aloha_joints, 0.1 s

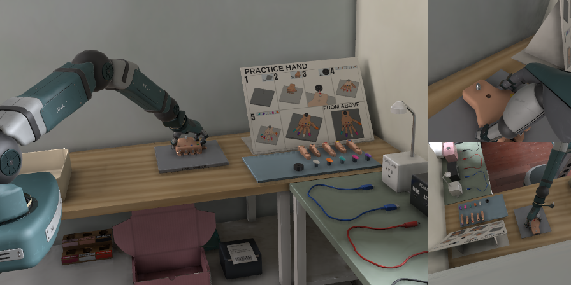R joints -55 67 59 7 48, 489 675 37, -19 51 -84, 95 32 -2, 76, tips 16 3 125, 21 91 128, 4 98 125. Torso joints 568. Base. Camera 341 -950 591, 14 94 -32, 98 -17 -6
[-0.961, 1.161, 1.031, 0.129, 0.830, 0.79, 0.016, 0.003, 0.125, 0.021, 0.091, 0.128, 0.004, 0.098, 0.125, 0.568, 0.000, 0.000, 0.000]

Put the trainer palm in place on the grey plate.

[-0.961, 1.161, 1.029, 0.132, 0.836, 0.84, 0.016, 0.000, 0.125, 0.021, 0.093, 0.127, 0.004, 0.101, 0.125, 0.568, 0.000, 0.000, 0.000]
